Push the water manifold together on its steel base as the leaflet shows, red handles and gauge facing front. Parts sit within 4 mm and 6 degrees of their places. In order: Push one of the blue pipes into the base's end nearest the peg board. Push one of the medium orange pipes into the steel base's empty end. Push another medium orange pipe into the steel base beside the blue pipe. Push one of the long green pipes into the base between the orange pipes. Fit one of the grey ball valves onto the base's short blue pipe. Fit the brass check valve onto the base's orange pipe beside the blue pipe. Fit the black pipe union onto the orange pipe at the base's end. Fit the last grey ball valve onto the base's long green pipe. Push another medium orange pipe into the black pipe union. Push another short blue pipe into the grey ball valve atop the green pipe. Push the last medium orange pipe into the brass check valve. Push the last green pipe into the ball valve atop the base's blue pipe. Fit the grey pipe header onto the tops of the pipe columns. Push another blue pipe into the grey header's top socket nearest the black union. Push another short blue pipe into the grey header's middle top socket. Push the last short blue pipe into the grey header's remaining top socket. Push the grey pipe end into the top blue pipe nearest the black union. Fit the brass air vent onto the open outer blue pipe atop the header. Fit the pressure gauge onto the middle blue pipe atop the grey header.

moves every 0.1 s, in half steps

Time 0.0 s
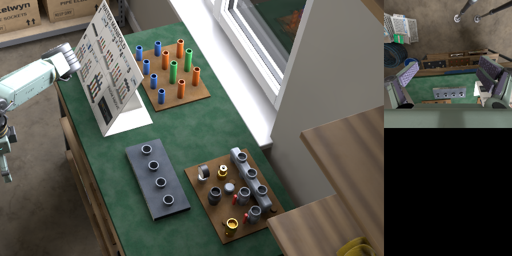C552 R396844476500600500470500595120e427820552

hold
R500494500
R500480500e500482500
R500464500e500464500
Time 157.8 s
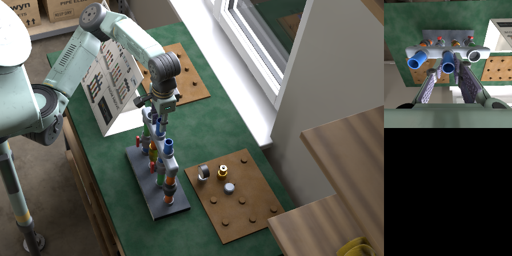C552 R504842515500600500462500593024e453808585

R500524500
R500522500
R500512500
hold
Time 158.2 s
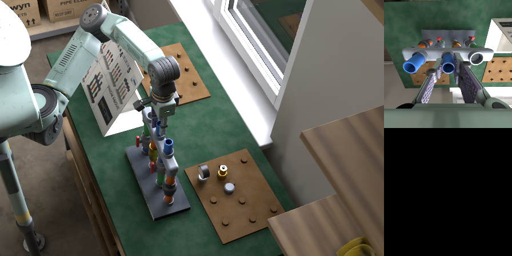C552 R504845515500600500462500593024e453809585

hold
R502504500500500500514
R500500500
hold
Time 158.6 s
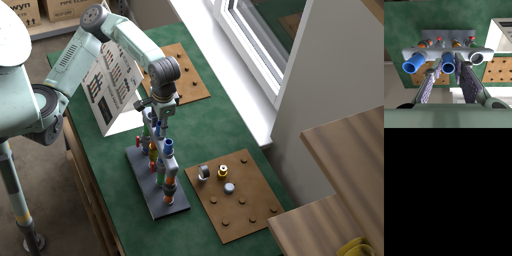C552 R504846515500600500462500593032e453809585

R500498500
hold
hold
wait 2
R500472500
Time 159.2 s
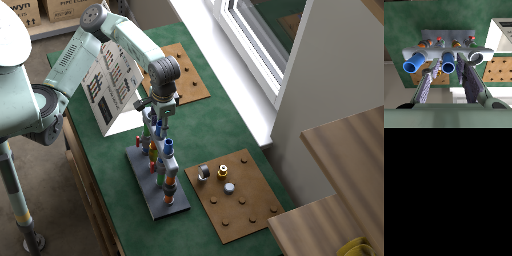C552 R504845515500600500462500593038e453809585

R500446502
R499448514500498500500
R499464535500496500508
R501480566502492500500e463502521
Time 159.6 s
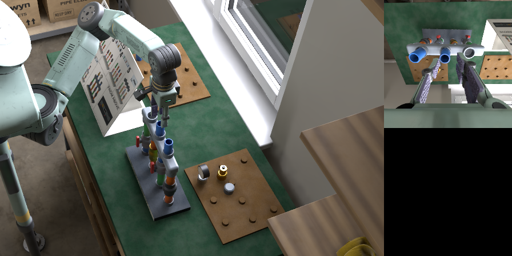C552 R504835519500600500461500592038e451806585

R502490590502488500500e450512533
R499500602500488498500e445522538
R498506608500486498500
R498510608502484500500e447522530
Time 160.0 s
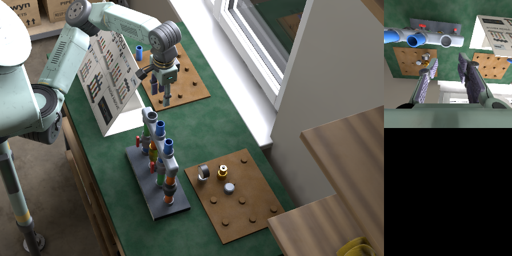C552 R504835540501600500452501588046e440811592

R501514604502484500500e437500520
R501520606502482498500e436498515
R499524606502480498500e448512516
R497532604502476500500
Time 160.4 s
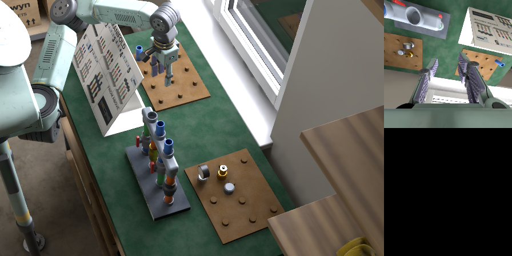C552 R504839563502600501441500581046e427813597

R496540597500474500500
R494546597500470500500e460526516
R490550596500468500500e454500505
R489548592500468502500e457494501
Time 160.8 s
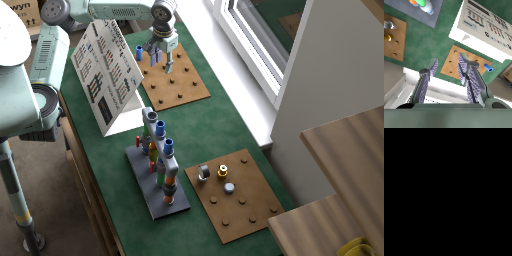C552 R503849584501600500425500566046e418817599

R487546595500468502500
R488544598500470502500
R490544598498470502500
R490544598498466502500
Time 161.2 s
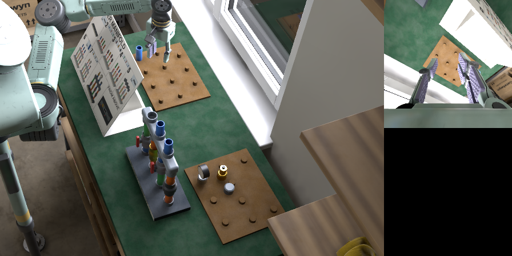C552 R500858605499600498412500547046e414820601

R488546598498466502500
R483550592498470500500
R476554589500474500500
R468556587502478500500
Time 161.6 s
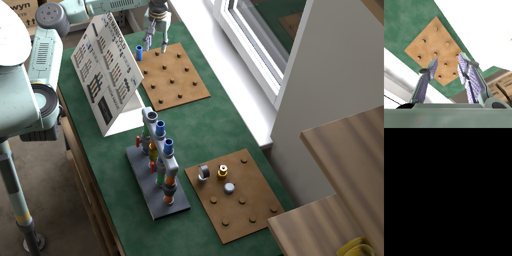C552 R496869626499600496403500526046e412827603

R462556584504480499500
R461556580504484499500
R457556579504484499500
R460556575504486499500
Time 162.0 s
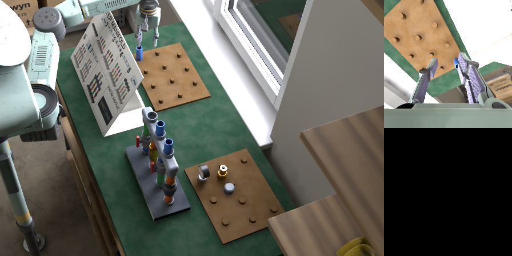C552 R488881644500600497401500512046e408833604

R461554570504488499500
R471544551504492499500
R481532533504494501500
R491516514
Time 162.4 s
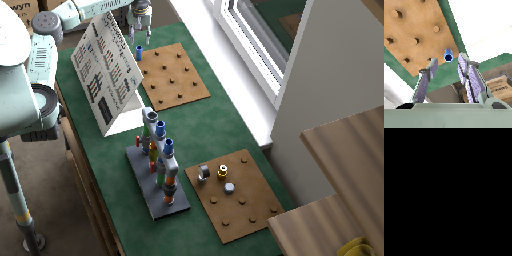C552 R481891656500600499400500505046e407838605

hold
hold
hold
hold
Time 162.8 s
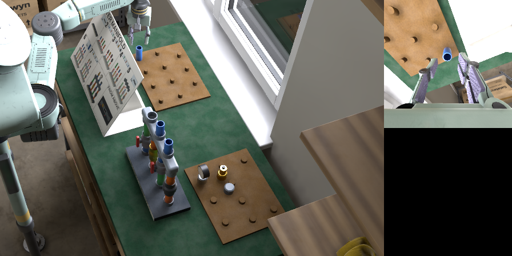C552 R481892656500600500400500505046e407838605

R502500500e502486498
Re502458492
Re504442489
Re507436485
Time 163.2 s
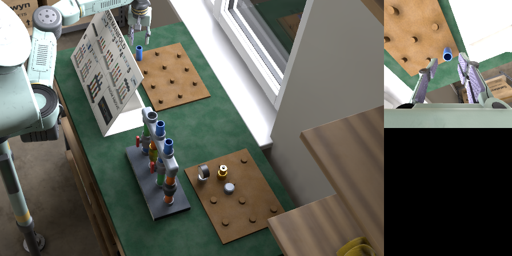C552 R481892656499600500400499505046e407831604

Re511444486
Re515446485
Re518444481
Re522448480
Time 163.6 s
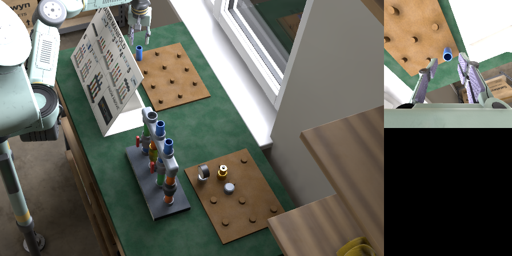C552 R481892656500600500400500505046e411819600

Re522456482
hold
hold
R500500500
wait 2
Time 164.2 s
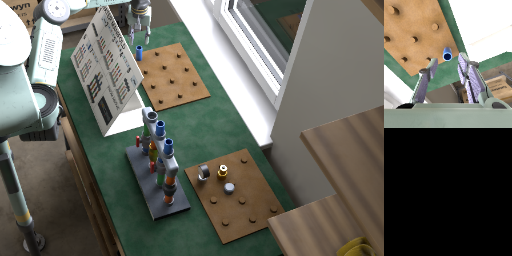C552 R481892656500600500400500505046e414813598

R500520500
R500542500e489536514
R500552500e484548517
R500552500e487546516
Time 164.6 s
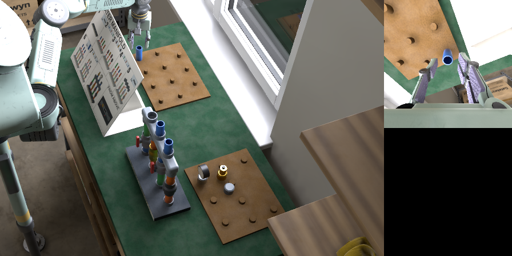C552 R481899656500600500400500505046e412819600

R500544500
R502534500
R500518500
R500506500500500498500
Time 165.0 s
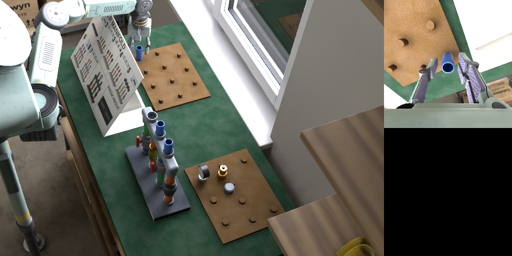C552 R481906656499600500400499505046e412824602

hold
R500500500500500500460
R500500500500500500460
R500500500500500500460
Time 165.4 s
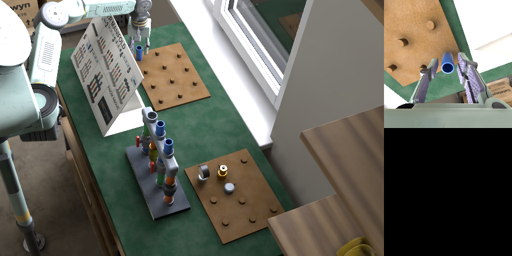C552 R481906656500600500400500505039e411824602

R500500500500500500460
hold
hold
hold
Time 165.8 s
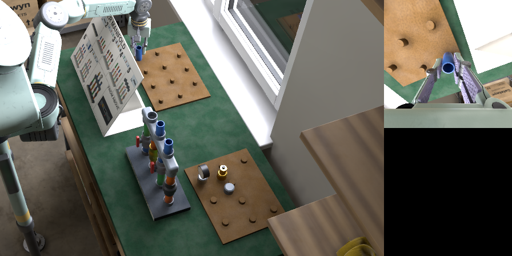C552 R481906656500600500400500505024e411824602

hold
hold
hold
R500474500
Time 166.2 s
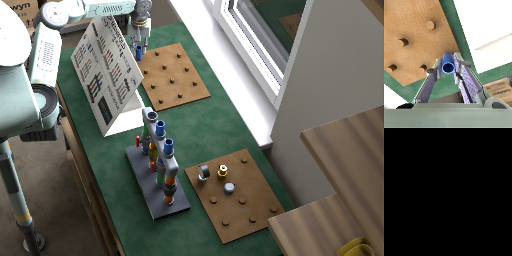C552 R481906656500600500400500505024e411824602

R502450498
R509442487500502500500
R518452471498506500500e501484496
R533450450498512502500e496492497
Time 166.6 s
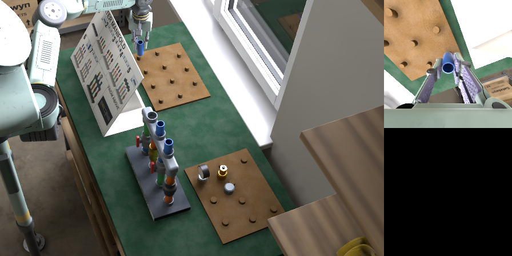C552 R483895653501600500400501507024e411819601

R542448433496516501500e498500500
R546446426496516501500e502504500
R545448421496518501500e504500499
R539448420498522502500e504498499
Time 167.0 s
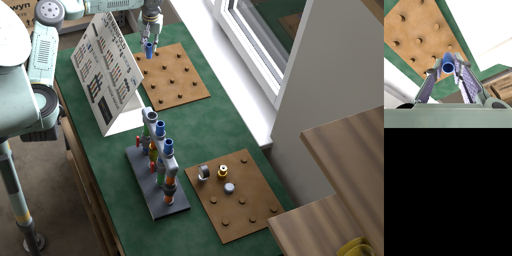C552 R492884638500600498402500519024e411819600

R536444415498524500500e504498499
R526446415498524500500e501488496
R517448416500528500500e499488496
R512446413502528500500e496498499
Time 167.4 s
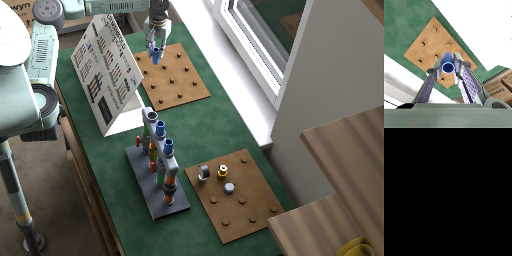C552 R498872619499600498407500538024e411817600

R508446410502528498500e497490495
R510444410500528498500
R512446411500526500500
R514448411500526500500
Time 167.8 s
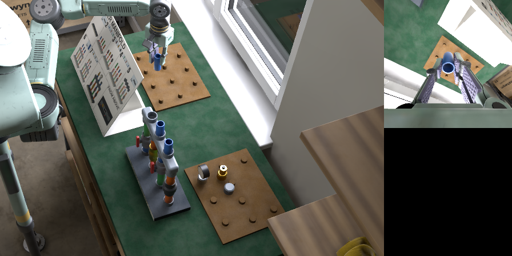C552 R500860600500600501417500556024e411813598

R515448409500528500500
R513448409498532500500
R511450406498536502500
R503456405498536502500e535500499
